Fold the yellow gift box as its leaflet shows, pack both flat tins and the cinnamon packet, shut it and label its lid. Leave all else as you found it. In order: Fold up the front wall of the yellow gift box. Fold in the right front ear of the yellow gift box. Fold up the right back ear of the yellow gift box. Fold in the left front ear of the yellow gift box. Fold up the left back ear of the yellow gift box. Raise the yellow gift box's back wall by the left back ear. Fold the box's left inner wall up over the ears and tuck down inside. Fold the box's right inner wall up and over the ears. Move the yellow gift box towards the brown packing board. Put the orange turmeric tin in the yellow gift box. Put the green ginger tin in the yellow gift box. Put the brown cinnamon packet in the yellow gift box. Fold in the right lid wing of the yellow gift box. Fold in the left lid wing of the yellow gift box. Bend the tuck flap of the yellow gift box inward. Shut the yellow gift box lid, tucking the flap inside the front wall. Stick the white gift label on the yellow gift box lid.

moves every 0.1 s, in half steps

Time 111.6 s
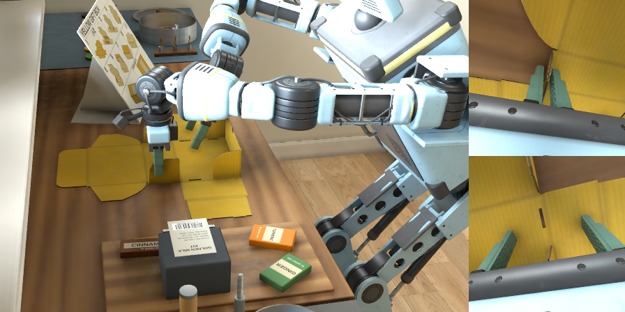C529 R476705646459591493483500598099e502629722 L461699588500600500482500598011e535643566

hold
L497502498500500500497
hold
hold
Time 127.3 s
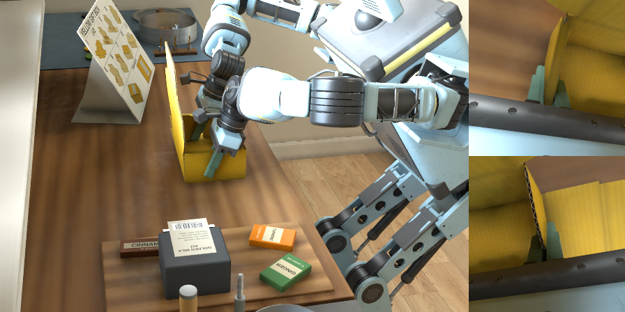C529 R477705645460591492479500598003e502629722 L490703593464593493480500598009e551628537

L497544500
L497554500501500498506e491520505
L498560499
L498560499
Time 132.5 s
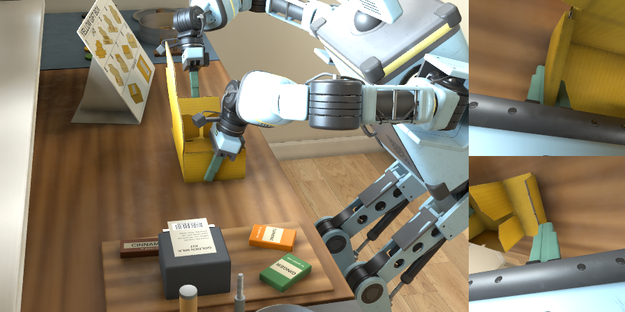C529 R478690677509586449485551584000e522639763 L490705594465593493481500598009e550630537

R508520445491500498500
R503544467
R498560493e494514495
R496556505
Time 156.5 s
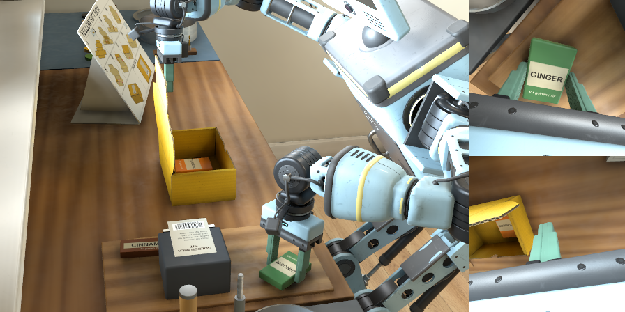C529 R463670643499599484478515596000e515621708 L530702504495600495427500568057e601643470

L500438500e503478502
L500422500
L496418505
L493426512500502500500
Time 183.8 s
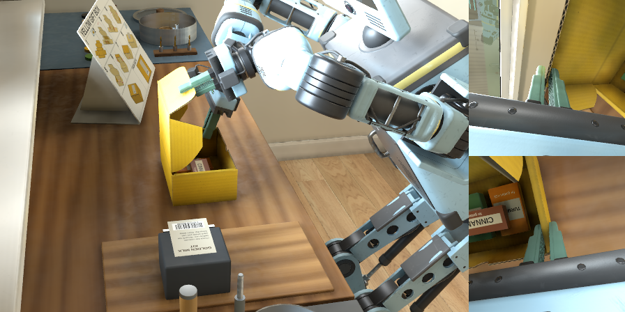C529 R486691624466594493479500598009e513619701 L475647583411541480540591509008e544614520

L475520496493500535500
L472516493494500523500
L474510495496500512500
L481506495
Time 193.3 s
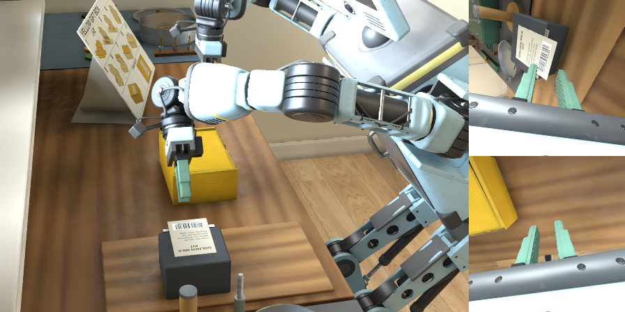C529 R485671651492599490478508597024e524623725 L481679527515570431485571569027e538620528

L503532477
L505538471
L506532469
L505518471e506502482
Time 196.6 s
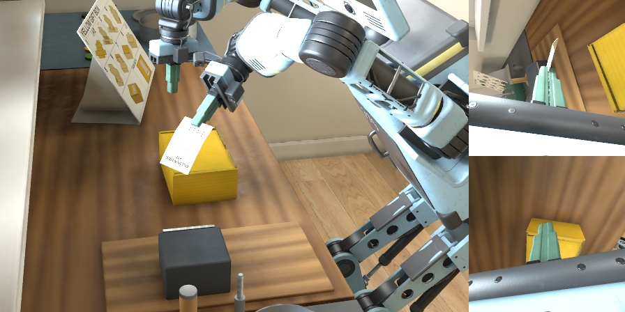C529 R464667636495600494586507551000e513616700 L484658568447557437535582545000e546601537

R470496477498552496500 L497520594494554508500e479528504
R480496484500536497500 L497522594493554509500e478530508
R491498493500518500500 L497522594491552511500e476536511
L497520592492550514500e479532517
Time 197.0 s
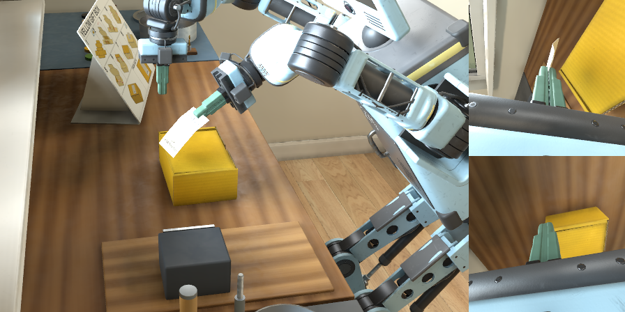C529 R460666632496600495597505524000e512615693 L483662586425551459543586527000e541607539

R500500500 L498518574492540514500
L499514553493528509500
L499506527496514505500
hold
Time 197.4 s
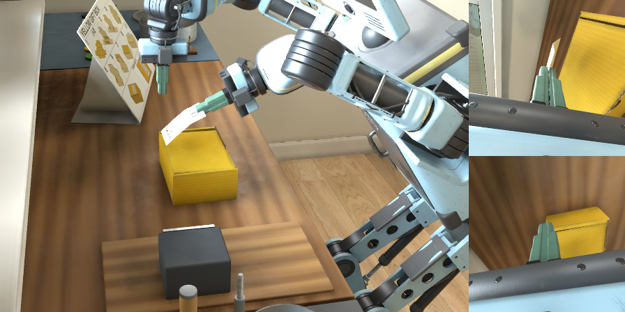C529 R460666632496600494597505524000e512615693 L483665600412542478541591510000e539610543

hold
hold
hold
L502508501
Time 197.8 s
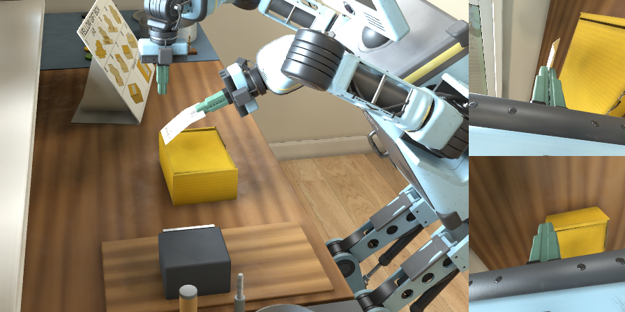C529 R460666632496600494597505524000e512615693 L483665601412542478541591510000e539610543

R501500498 L503514502
R506504482 L505522504
R515508461501500498500 L508528506
R524514437 L512528507
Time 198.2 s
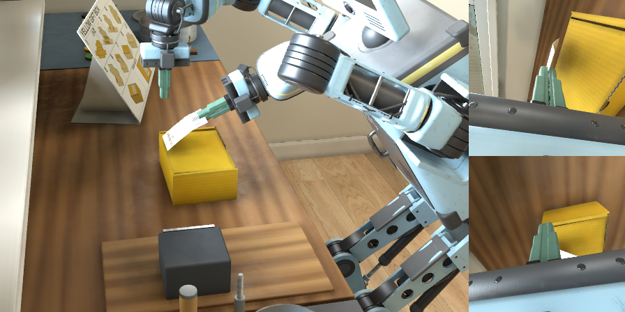C529 R461667628496600495597505524000e511616690 L484670602412542478541591510000e538612544

R531516418501500498500e493496441 L516526505
R534518408501500498500e494496429 L518528504500502500500
R535518410501500498500 L518528504
R535524420501500498500 L518528504
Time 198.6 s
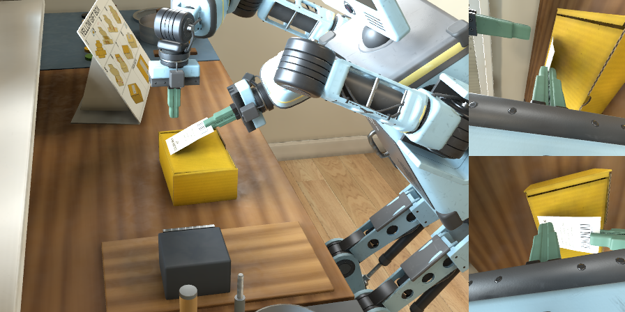C529 R469671607498600496597503524000e510615676 L488676603412542479541591510000e536615547

R534528438501500498500 L515530504
R536540464 L512530504e495510513
R533548490 L509528502
R525546504 L506524502
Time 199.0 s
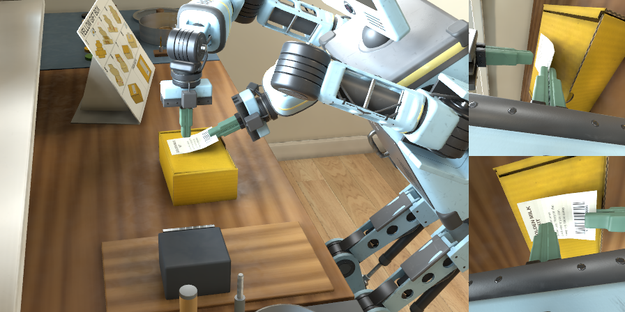C529 R476680600498600497597503524000e509618671 L491683603412542479541591510000e535618549

R515540504 L503518502
R509532502 L502510501
R503526502
R502518501
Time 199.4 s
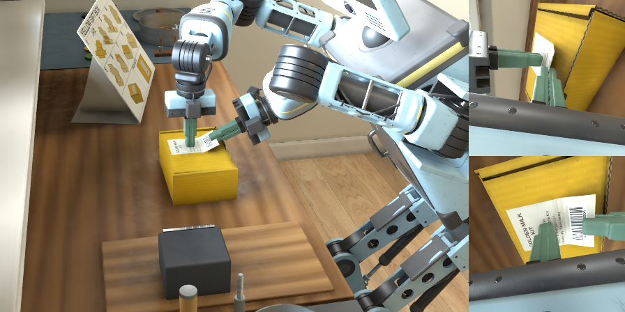C529 R478686600498600497597503524000e508620672 L491685603412542479541591510000e534620550

R502520501
hold
hold
L500496500500500500510
L502494501
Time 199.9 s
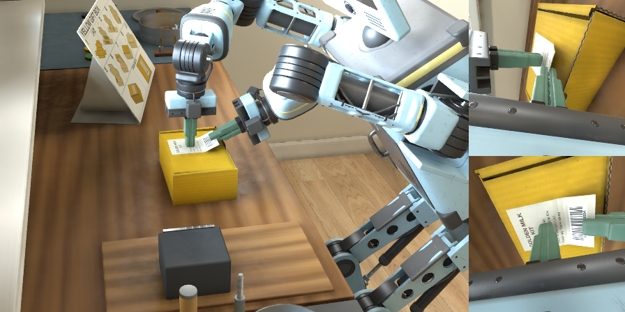C529 R478686600497600496597503524000e508620672 L491685603412542479541591510001e534620550

L503494500
L504490501500500500505
L513488503501500498500
L519488505500500497500
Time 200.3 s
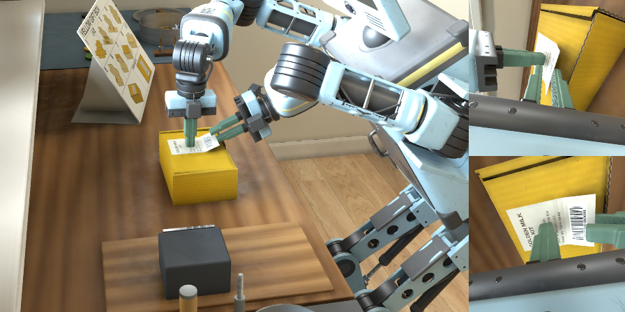C529 R478686600497600497597504524000e508620672 L492683604412542478541591510015e534619550

L528486507501500496500
L532486508501500496500
R505514504 L528490507
R509506505501500498510 L519494502502500497500e505490504
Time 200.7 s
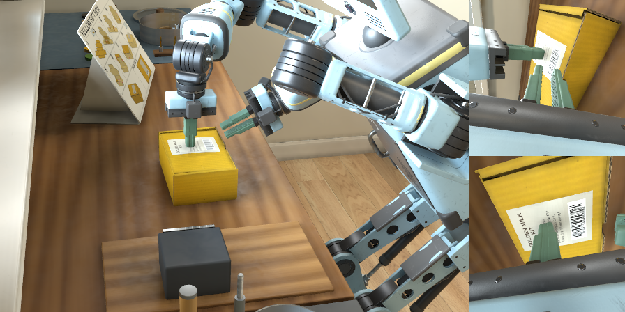C529 R478686600497600496597504524000e508620673 L498680605413544479543590510015e535617550

R513494505501500498509 L514494486509496492500
R513484503500500497531e506484505 L513492464517494485500
R507480501 L517492437529488477500
R503490500500500500538 L521490415537484468500
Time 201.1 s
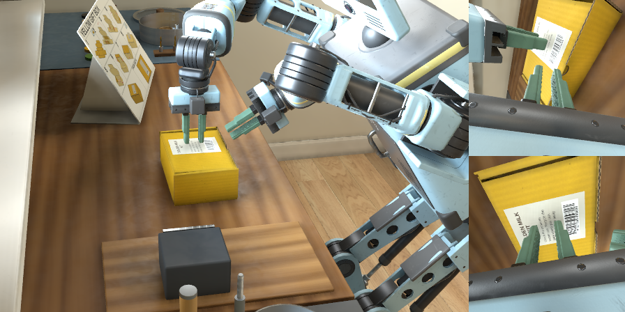C529 R480684601498600497597503524024e509618674 L502678600418553481550584520015e537616538

R500494500 L523490406540480462500e545510352
R498494499500500500526 L523488406538478461503e559512360
L520488409535476462500e565520375
R500502500500500500506 L516490411532474462505e565528391
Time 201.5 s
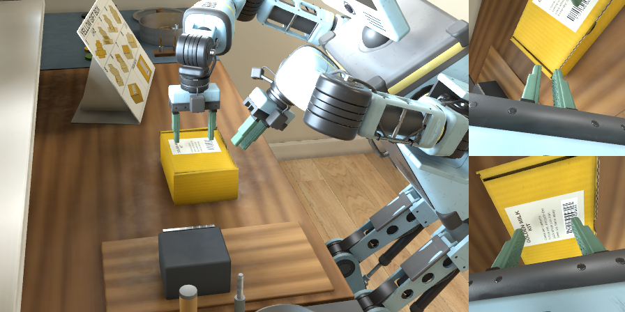C529 R480682601498600497597503524071e509617674 L507676577442581490565554554018e549620507

R500510500 L509490411531472461500e565526411
R500520500 L505492412529470459503
R502524501 L504492414526468457500
R500524500 L504492417521470458500
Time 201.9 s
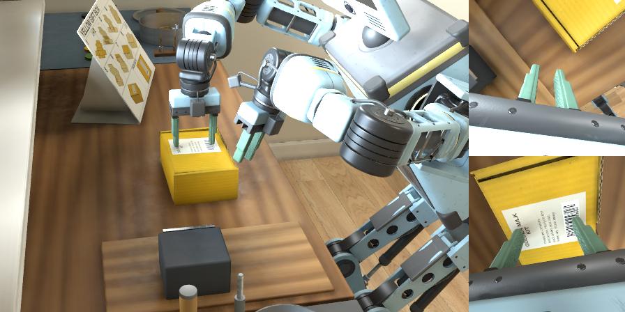C529 R481686601498600497597503524074e509619674 L509673558470596500561519577024e562626491

R499520502 L502492433516476467500
R500520500 L500498454510482477500
L499500479
L498500493500498497500
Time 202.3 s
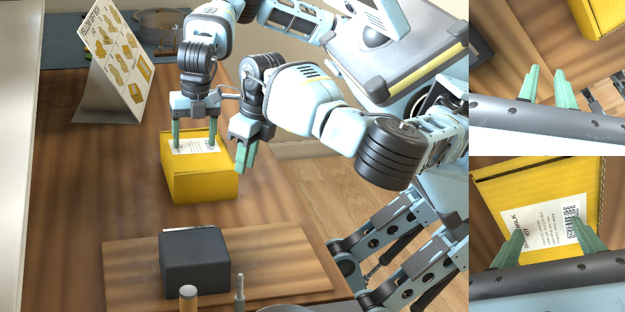C529 R480686601497600497597503524074e509619674 L510672548488599506552501585024e566628487

L497500500498500499500
hold
hold
hold
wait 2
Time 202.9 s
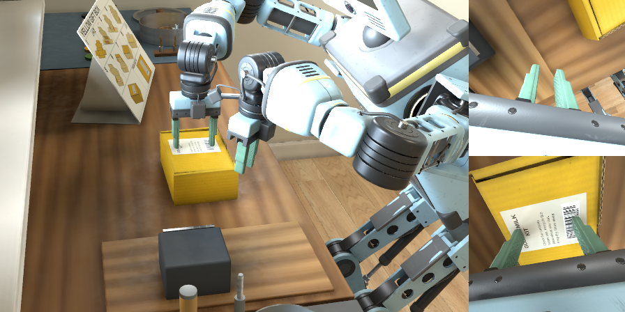C529 R480686601497600497597503524074e509619673 L510672548488599505552502585024e566628487

L496502499
hold
hold
hold
R502502501
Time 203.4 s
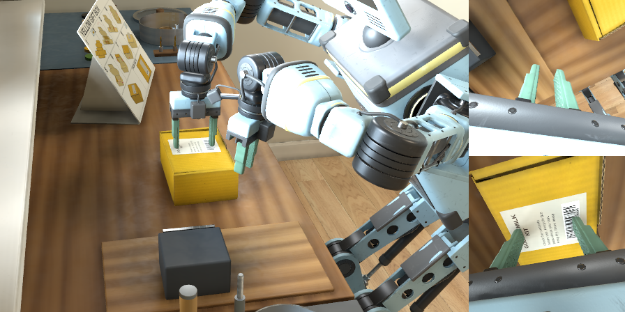C529 R480686601497600497597503524074e509619673 L509672548488599505552502585024e565628487

R503480502
R503446510
R502422520
R501420544497498500500
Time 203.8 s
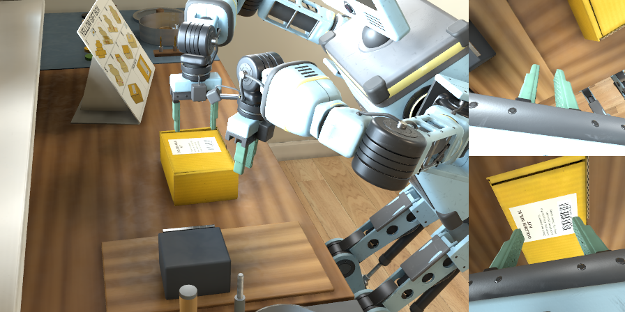C529 R481674604498600496597503524074e510615676 L509672548488599505552502585024e565628487

R497428569494498501500e520466572
R495432585494500501500e519482586
R496436586496500499500e513504584
R497448569497500500500e509512566
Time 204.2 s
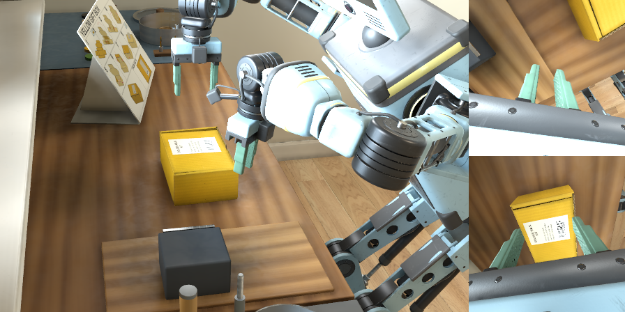C529 R480660622497600492597505524074e514611694 L509672548488599505552502585024e566628487

R497464549497500500500e505514545
R499482524e503510522
Le503494500
R500500500
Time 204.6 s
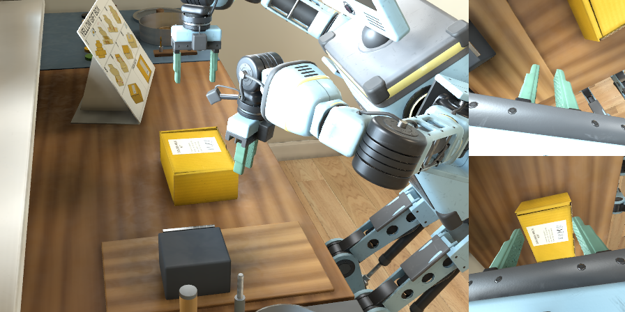C529 R480656627497600491597505524074e515613700 L509672548488599505552502585024e566628487

hold
hold
hold
hold
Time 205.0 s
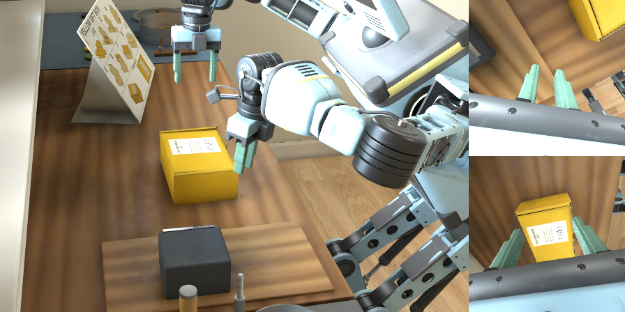C529 R480656627497600491597505524074e515613700 L509672548488599505552502585024e566627487

hold
hold
hold
hold
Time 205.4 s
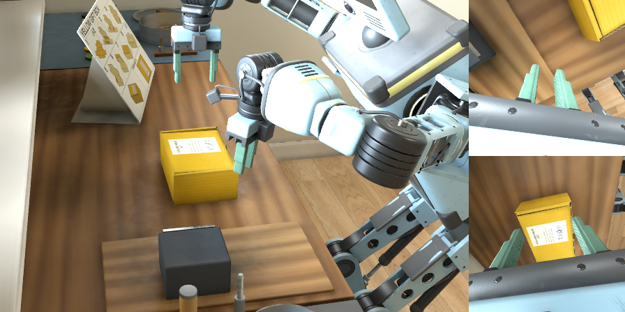C529 R480656627497600491597505524074e515613700 L509672548488599505552502585024e566627487

done
